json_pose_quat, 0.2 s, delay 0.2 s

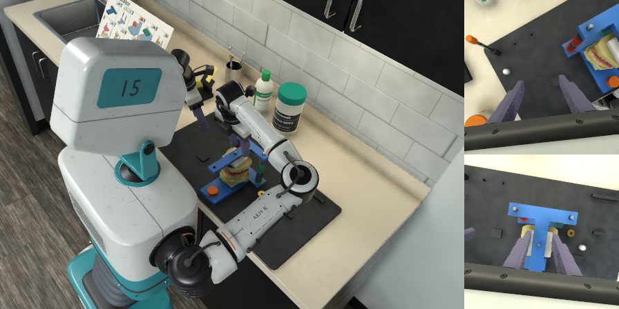R 456 62 175, 28 2 -96, 5 -100 0, 44. L 448 258 152, 28 -11 -95, -31 -95 2, 73. Base. Camera -187 -547 1073, 49 49 -73, 76 -64 9
{"right": {"position": [0.456, 0.062, 0.175], "rotation": [0.005, -0.990, -0.027, -0.140], "gripper": 0.044}, "left": {"position": [0.448, 0.258, 0.152], "rotation": [0.032, 0.976, -0.152, 0.150], "gripper": 0.073}, "base": [0.000, 0.000, 0.000]}

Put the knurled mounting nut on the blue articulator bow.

{"right": {"position": [0.447, -0.021, 0.189], "rotation": [0.002, -0.988, -0.027, -0.149]}, "left": {"position": [0.457, 0.181, 0.197], "rotation": [0.040, 0.992, -0.032, 0.116]}}
